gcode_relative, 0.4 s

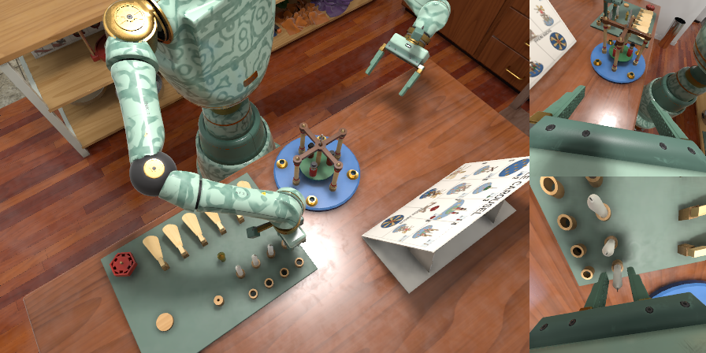R 511 -271 817, 0 0 -100, -96 27 0, 34. L 455 255 945, -6 -77 -63, -100 9 0, 110. Base. Camera 716 -517 1765, -35 33 -88, 75 66 -5

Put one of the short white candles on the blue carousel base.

T1 G91 G1 X0.4 Y0.3 Z0.1 A-0.1 B-0.4 C0.0 S0.0
